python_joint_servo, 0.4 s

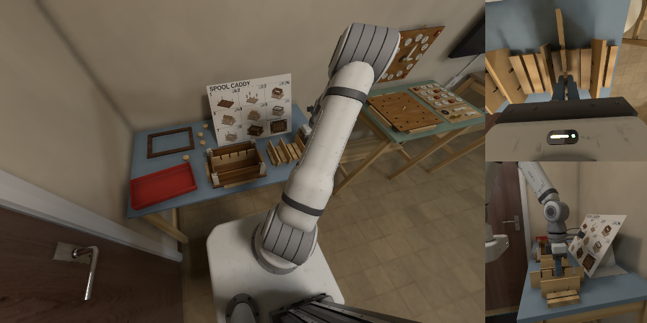R joints 39 40 106 -1 34 -38, 463 -332 58, -1 0 -100, -1 -100 0, 5. Torso joints 538. Base. Camera -7 131 738, 54 -15 -83, -26 -97 0
arm.servo_j([0.686, 0.703, 1.853, -0.014, 0.591, -0.667])
arm.gripper.move(0.005)
torso.move(0.538)
base.move(0.000, 0.000, 0.000)

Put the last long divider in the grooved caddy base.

arm.servo_j([0.686, 0.665, 1.854, -0.014, 0.628, -0.668])
arm.gripper.move(0.000)
